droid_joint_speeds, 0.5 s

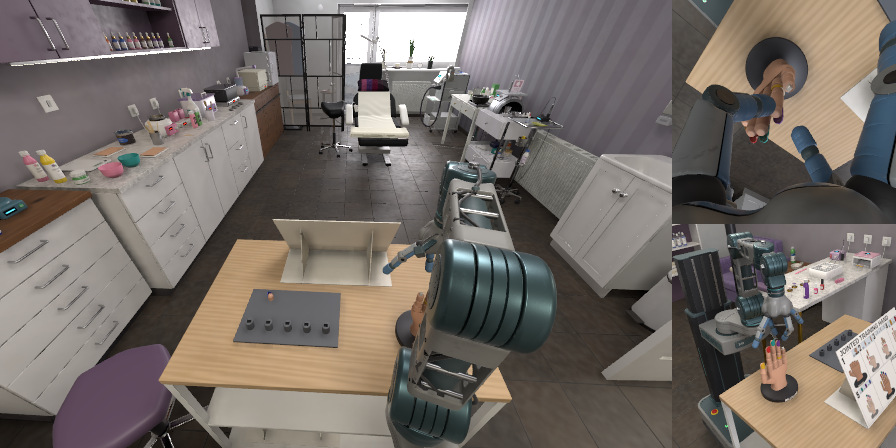R joints -15 27 -10 109 1 80 -15, 494 -18 268, 0 0 -100, 100 2 0, 31, tips 0 -25 157, 113 0 147, 0 25 157, -113 0 147. Torso joints 525. Base. Camera 27 172 752, 80 9 -59, 11 -99 0

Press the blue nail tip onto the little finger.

[-0.39, -0.24, 0.19, -0.24, -0.05, 0.04, 0.36, 0.81, 0.000, 0.000, 0.000, 0.009, 0.000, -0.007, 0.000, 0.000, 0.000, -0.007, 0.000, -0.006, 0.000, 0.000, 0.000, 0.000]
